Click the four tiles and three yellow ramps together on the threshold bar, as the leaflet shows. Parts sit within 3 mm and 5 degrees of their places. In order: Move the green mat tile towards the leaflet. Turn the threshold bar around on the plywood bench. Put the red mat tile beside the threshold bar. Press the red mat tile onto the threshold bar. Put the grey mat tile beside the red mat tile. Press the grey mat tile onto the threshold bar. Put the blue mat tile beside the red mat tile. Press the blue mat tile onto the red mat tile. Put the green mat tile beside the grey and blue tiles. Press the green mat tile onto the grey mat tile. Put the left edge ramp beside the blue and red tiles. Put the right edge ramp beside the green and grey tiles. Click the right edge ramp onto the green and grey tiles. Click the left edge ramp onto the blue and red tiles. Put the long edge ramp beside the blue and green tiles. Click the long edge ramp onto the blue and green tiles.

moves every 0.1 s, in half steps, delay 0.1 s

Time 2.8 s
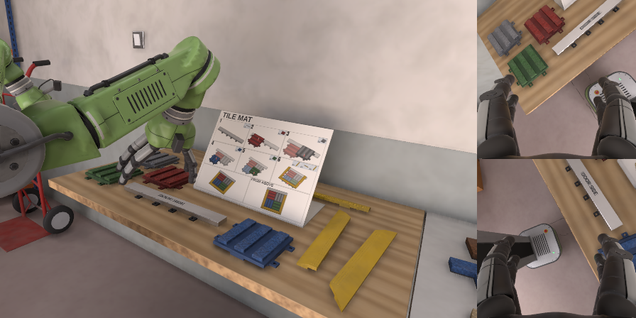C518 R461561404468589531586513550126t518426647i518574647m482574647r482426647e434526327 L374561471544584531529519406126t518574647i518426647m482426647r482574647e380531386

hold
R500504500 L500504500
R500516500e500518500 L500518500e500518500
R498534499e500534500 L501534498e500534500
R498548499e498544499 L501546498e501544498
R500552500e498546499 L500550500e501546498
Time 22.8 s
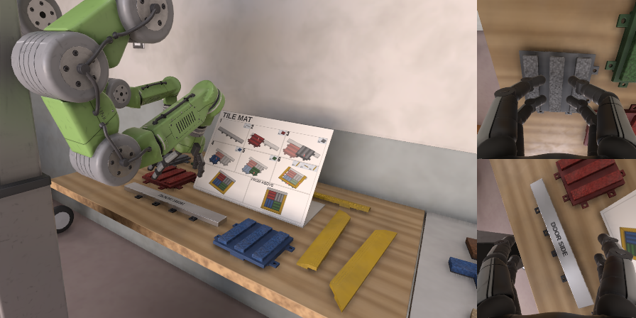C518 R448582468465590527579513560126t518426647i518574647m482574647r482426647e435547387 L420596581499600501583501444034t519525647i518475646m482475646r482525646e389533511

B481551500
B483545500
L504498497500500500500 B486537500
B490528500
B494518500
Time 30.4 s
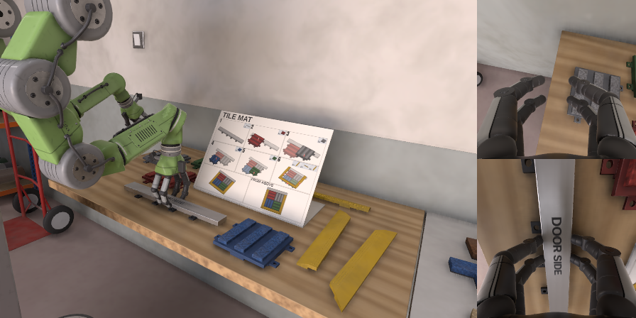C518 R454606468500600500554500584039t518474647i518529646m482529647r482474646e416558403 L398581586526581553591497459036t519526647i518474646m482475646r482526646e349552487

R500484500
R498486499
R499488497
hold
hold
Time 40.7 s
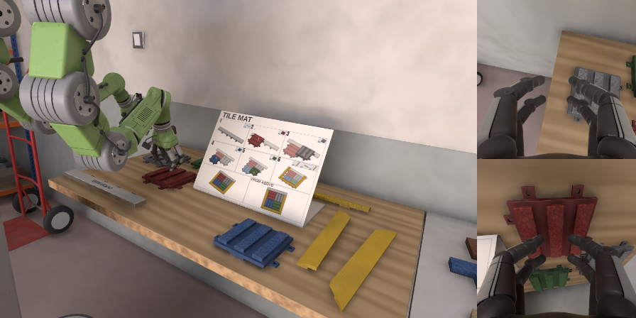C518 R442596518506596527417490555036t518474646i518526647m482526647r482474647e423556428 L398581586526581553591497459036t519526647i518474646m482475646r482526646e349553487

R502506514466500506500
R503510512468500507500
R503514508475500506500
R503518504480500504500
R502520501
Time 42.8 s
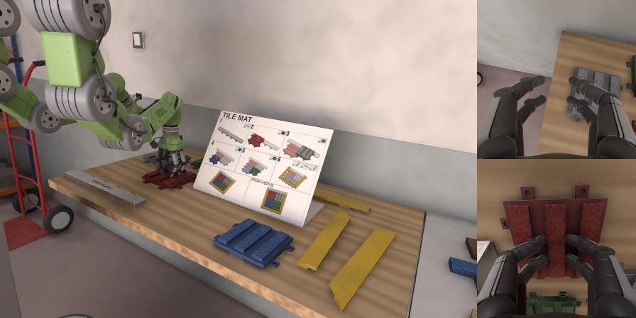C518 R442605521500600501417499556026t518479647i518521647m482521647r482478647e427550445 L398581586526581553591497459036t519526647i518474646m482475646r482526646e348552487

Rt500509497i500489496m500488496r500511496
Rt500513496i500483494m500482494r500518494
Rt500513495i500483493m500482493r500518493
R500500496t500512496i500483494r500517494
R500492496
R500486496
R501480498
R501484498
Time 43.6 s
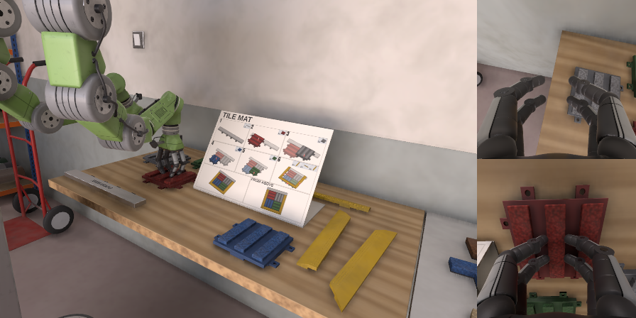C518 R443604521500600500417500556024t518480646i518520646m482520646r482480646e427550445 L398581587526581553591497459036t519526647i518474646m482475646r482526646e348552487

R499488497
R499492497
hold
R500496500
hold
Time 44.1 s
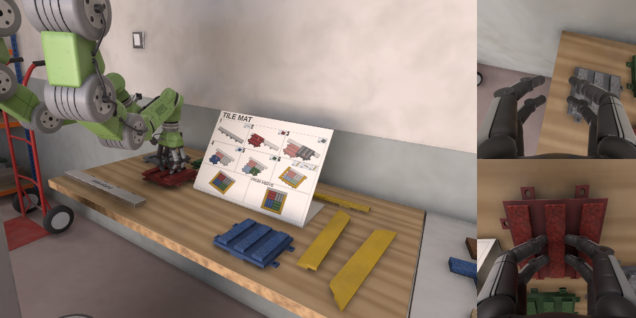C518 R442602521500600500417500556024t518480646i518520646m482520646r482480646e427549445 L398581586526581553591497459036t519526647i518474646m482475646r482526646e348552487

hold
hold
R500482496
R498466495500496500500
R492450494500482500500
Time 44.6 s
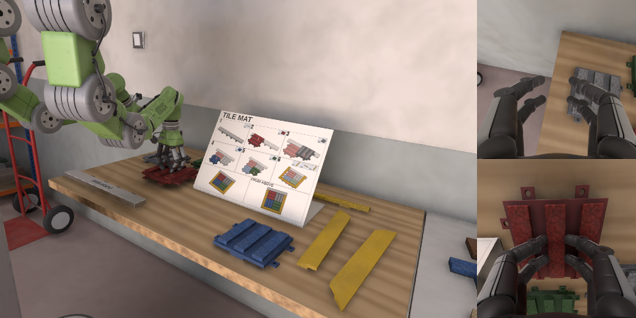C518 R442599520500600500417500555024t518480646i518520646m482520646r482480646e427548445 L398581586526581553591497459036t519526647i518474646m482475646r482526646e348552487

R487442490500466500500
R479456484500448500500
R474480481498436499500
R471494478497430501500
R473496478499428502500
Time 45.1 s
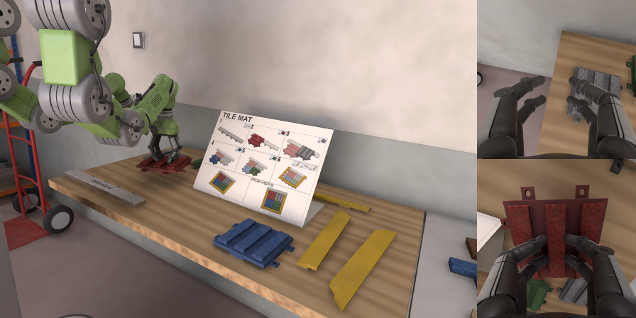C518 R437590517500600500400500510024t518480646i518520646m482520646r482480646e425547443 L398581586526581553591497459036t519526647i518474646m482475646r482526646e348552487

R473498478500428500500
R472498480500428500500
R471498478500428500500
R471498478500430500500
R474500479499434502500e492500485 Le501502503
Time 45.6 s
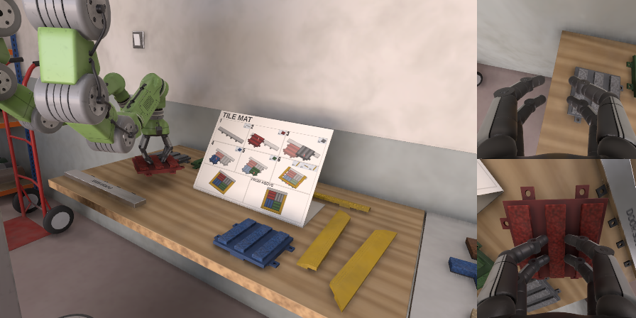C518 R429590511500600501416500446024t518480646i518520646m482520646r482480646e422551438 L398581586526581553591497459036t519526647i518474646m482475646r482526646e348552487

R477504483499442502500
R483512485500454500500
R486520487500464500500
R493522492500480500500
R497520496500492500500
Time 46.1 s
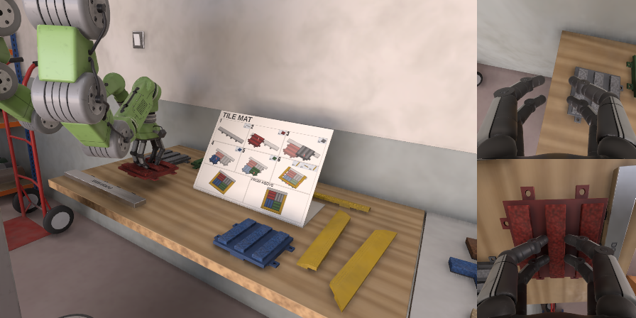C518 R425594508500600500443500418024t518480646i518520646m482520646r482480646e420553434 L398581586526581553591497459036t519526647i518474646m482475646r482526646e348553487

R499512497
hold
R499498497
hold
hold
R496488494
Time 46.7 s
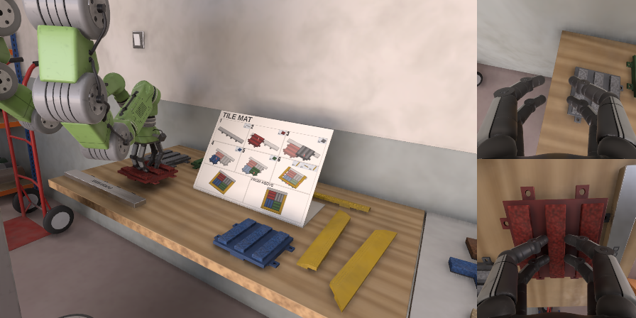C518 R425596508500600500444500417024t518480646i518520646m482520646r482480646e420554434 L398581586526581553591497459036t519526647i518474646m482475646r482526646e348553487

R491482487500498500500
R482486472
R474498461
R477510465
R486520478
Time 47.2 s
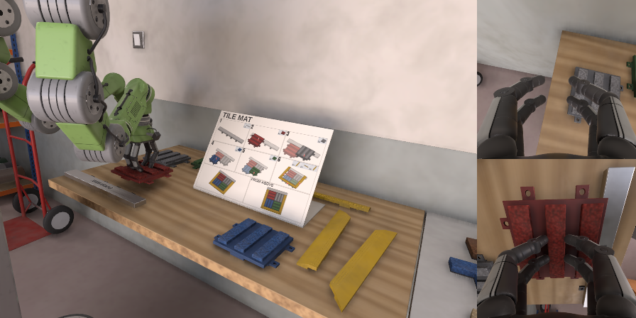C518 R419596501500600500444500417024t518480646i518520646m482520646r482480646e419554427 L398581586526581553591497459036t519526647i518474646m482475646r482526646e348553487

R495530491
R499536497
R500528500
R498516499
R498510495
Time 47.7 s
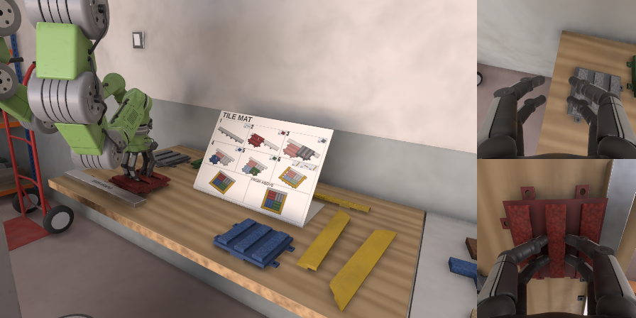C518 R419603501499600499444499417024t518480646i518520646m482520646r482480646e419557426 L398581587526581553591497459036t519526647i518474646m482475646r482526646e349553487

R498506495
R500506496
R501506498
R501506498
R499504497t500509497i500488496m500487496r500512496
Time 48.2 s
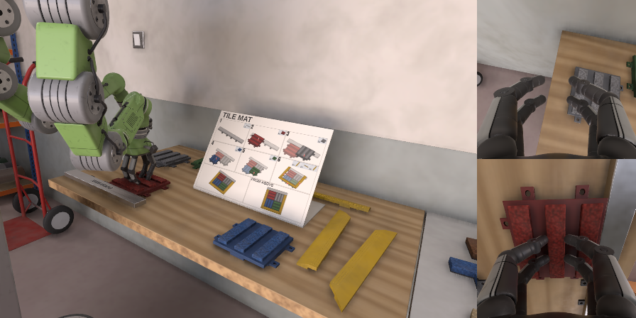C518 R419605501500600500444500417024t518480646i518520646m482520646r482480646e419558425 L398581586526581553591497459036t519526647i518474646m482475646r482526646e348553487

R499504497t500503499i500496499m500495499r500504499
Rt500499500i500501500m500501500r500499500
Rt500499500r500499500
Rt500498500i500502500m500502500r500498500
Rt500498500i500503500m500503500r500498500
Rt500496500i500504500m500504500r500497500
Ri500504500m500504500r500496500
Rm500504500
